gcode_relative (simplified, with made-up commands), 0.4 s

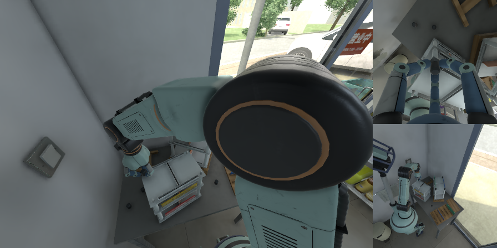R 360 272 260, 0 1 -100, 27 -96 0, 23, tips 0 -18 146, 16 9 145, -19 11 146. Base. Camera 52 183 747, 72 -24 -65, -31 -95 0

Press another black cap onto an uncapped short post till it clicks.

G91 G1 X0.0 Y-0.1 Z6.0 A0.0 B0.0 C0.0 S33.1
M100 (thumb) 0.0 -1.7 0.5
M100 (index) 1.4 1.1 0.4
M100 (middle) 0.3 -0.5 1.0
